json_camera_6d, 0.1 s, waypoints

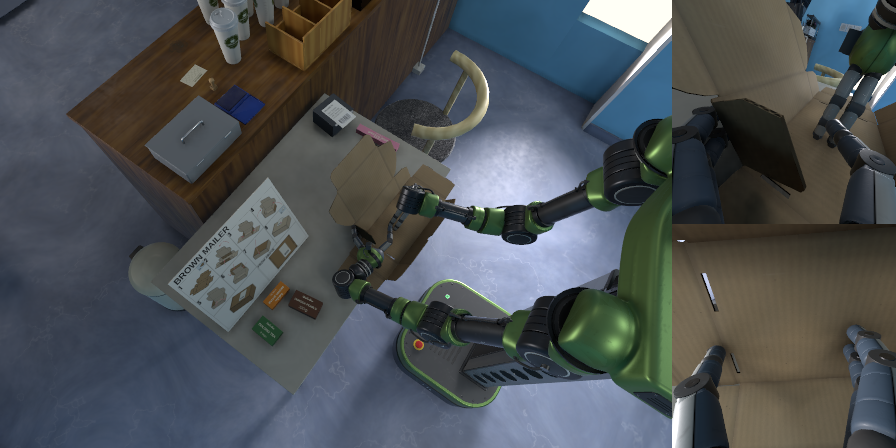R 250 -48 1521, -10 35 93, -59 74 -34, 126, tips 0 -76 145, 12 75 145, -12 75 147. L 133 15 1459, 15 -84 52, 99 10 -13, 101, tips 0 57 147, 12 -66 146, -12 -57 148. Base. Camera 2170, 4 -39 -92
{"right": {"position": [0.250, -0.048, 1.521], "rotation": [0.804, 0.579, -0.135, -0.586, 0.735, -0.341], "gripper": 0.126, "thumb": [0.000, -0.076, 0.145], "index": [0.012, 0.075, 0.145], "middle": [-0.012, 0.075, 0.147]}, "left": {"position": [0.133, 0.015, 1.459], "rotation": [-0.057, -0.535, -0.843, 0.987, 0.097, -0.128], "gripper": 0.101, "thumb": [0.000, 0.057, 0.147], "index": [0.012, -0.066, 0.146], "middle": [-0.012, -0.057, 0.148]}, "base": [0.000, 0.000, 0.000]}

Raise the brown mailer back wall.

{"right": {"position": [0.251, -0.043, 1.531], "rotation": [0.805, 0.577, -0.140, -0.587, 0.738, -0.333], "gripper": 0.118, "thumb": [0.000, -0.074, 0.146], "index": [0.012, 0.070, 0.148], "middle": [-0.012, 0.074, 0.147]}, "left": {"position": [0.138, 0.025, 1.467], "rotation": [0.167, -0.473, -0.865, 0.976, 0.202, 0.078], "gripper": 0.070, "thumb": [0.000, 0.040, 0.148], "index": [0.012, -0.046, 0.149], "middle": [-0.012, -0.044, 0.149]}, "base": [0.000, 0.000, 0.000]}
